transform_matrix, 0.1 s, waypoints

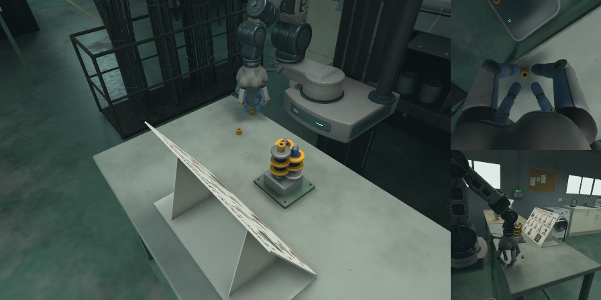R 276 -139 894, 0 0 -100, 98 21 0, 38, tips 0 -28 157, 28 0 157, 0 28 157, -28 0 157. Base. Camera 894 598 1503, -41 -64 -65, -80 59 -6
matrix: -0.208 0.978 0.003 0.276 0.978 0.208 0.004 -0.139 0.004 0.004 -1.000 0.894; gripper: 0.038; thumb: 0.000 -0.028 0.157; index: 0.028 0.000 0.157; middle: 0.000 0.028 0.157; ring: -0.028 0.000 0.157
base: 0.000 0.000 0.000

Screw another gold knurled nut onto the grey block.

matrix: -0.200 0.980 0.004 0.276 0.980 0.200 0.003 -0.140 0.003 0.004 -1.000 0.890; gripper: 0.023; thumb: 0.000 -0.019 0.157; index: 0.019 0.000 0.157; middle: 0.000 0.020 0.157; ring: -0.020 0.000 0.157
